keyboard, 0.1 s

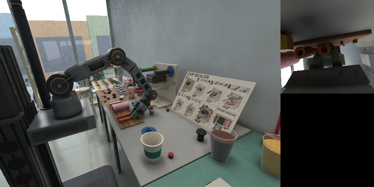R -79 419 797, -69 65 -32, 43 1 -90, 23. Base. Camera 452, -2 32 95, 100 7 0

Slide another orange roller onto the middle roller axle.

> r6 x10
